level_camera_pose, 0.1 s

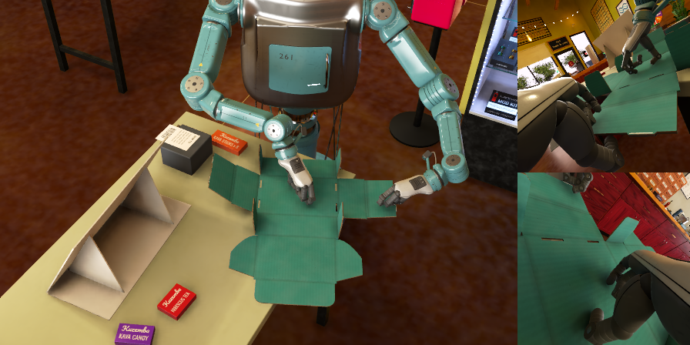R 114 1386 1284, 1 100 -1, 49 -1 -87, 28, tips 15 17 107, 16 77 107, 6 44 74. L 357 1384 1247, -53 85 0, 73 46 50, 29, tips 16 -17 107, 16 -77 107, 6 -44 74. Base. Camera 1385, 0 71 71, 100 1 0
R529846571501600499549499413028t500500500i500500500m500500500 L589846562447585500573546550029t500500500i500500500m500500500 B500500500

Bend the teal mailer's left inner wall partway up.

R526848572500600500549500413029t501498500 L586846563446584499572547551029t500501500i500500501m500501499
